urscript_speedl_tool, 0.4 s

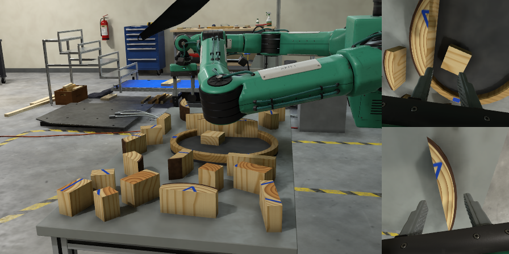R -39 342 1749, 0 100 0, -99 0 -11, 60. L 74 302 1353, 4 97 23, -25 23 -94, 40. Camera 441, -1 27 96, 100 3 0

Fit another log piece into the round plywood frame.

speedl(in_tool([0.000, 0.000, 0.000, 0.00, 0.00, 0.00]), a=5) # right
rq_move(115) # right
speedl(in_tool([-0.016, 0.014, 0.067, -0.45, -0.68, -1.37]), a=5) # left
rq_move(45) # left
